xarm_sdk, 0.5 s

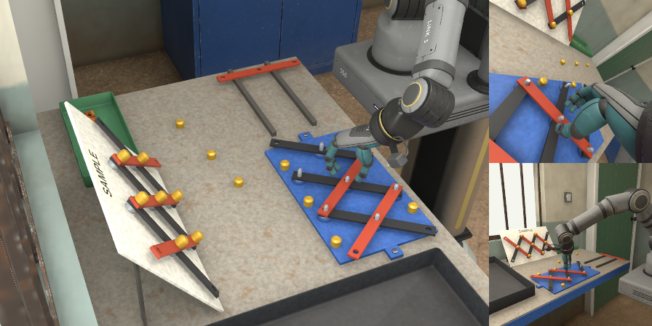R 384 316 44, -2 -2 -100, 60 -80 0, 32, tips 13 17 104, 20 63 105, 5 61 105. Base. Camera 907 1035 830, -31 -68 -66, -92 40 2
arm.set_servo_cartesian([383.7, 316.2, 44.0, 179.8, 1.6, 36.7])
arm.set_gripper_position(338)
arm.move_thumb(12.8, 17.0, 104.4)
arm.move_index(19.9, 62.5, 105.2)
arm.move_middle(5.2, 60.8, 105.4)
base.move(0.0, 0.0, 0.0)

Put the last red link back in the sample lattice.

arm.set_servo_cartesian([381.6, 209.2, 57.1, 179.6, 1.0, 26.7])
arm.set_gripper_position(334)
arm.move_thumb(12.8, 17.4, 104.5)
arm.move_index(19.9, 62.0, 105.2)
arm.move_middle(5.2, 62.3, 105.6)
base.move(0.0, 0.1, 0.0)
